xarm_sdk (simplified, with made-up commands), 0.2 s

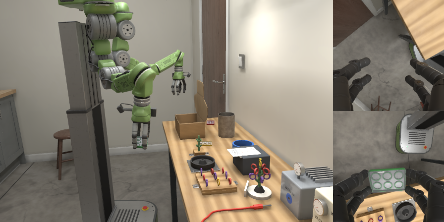R 286 -480 966, -12 16 -98, -5 98 17, 65, tips 18 -43 146, 18 38 146, -18 39 146, -18 -41 147. L 384 465 977, -2 0 -100, -42 -91 1, 73, tips 18 47 147, 18 -42 147, -18 -42 147, -18 42 147. Base. Camera 490 -1425 1315, -10 96 -24, 99 9 -5
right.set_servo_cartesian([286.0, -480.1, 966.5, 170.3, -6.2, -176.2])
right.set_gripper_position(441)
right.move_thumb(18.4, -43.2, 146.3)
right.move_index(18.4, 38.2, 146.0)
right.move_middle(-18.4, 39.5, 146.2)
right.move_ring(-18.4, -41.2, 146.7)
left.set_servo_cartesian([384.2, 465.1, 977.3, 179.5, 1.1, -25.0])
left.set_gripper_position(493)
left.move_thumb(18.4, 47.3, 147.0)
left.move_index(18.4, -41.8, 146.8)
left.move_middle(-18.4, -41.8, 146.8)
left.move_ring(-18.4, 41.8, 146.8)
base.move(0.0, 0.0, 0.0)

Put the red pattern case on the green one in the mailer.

right.set_servo_cartesian([325.7, -444.3, 957.2, 167.8, -6.6, -175.5])
right.set_gripper_position(342)
right.move_thumb(18.4, -36.9, 145.7)
right.move_index(18.4, 24.3, 143.6)
right.move_middle(-18.4, 23.1, 143.6)
right.move_ring(-18.4, -22.2, 143.8)
left.set_servo_cartesian([421.9, 433.7, 963.7, 179.1, 0.7, -33.5])
left.set_gripper_position(481)
left.move_thumb(18.4, 45.2, 146.4)
left.move_index(18.4, -44.1, 146.1)
left.move_middle(-18.4, -44.1, 146.1)
left.move_ring(-18.4, 44.0, 146.1)
